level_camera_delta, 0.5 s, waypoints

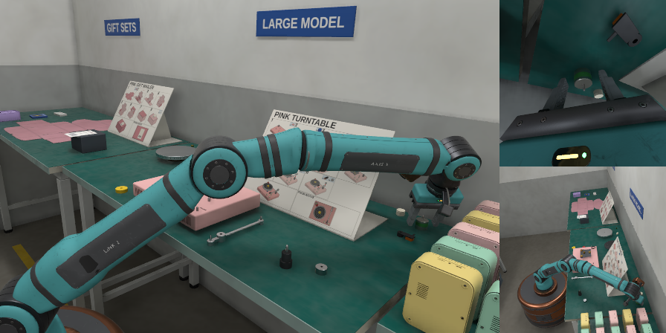R 487 436 926, 0 92 40, -100 0 0, 58. Base. Camera 460, 1 30 95, 100 -3 0

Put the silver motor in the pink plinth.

R500500500501500500447 B500500500
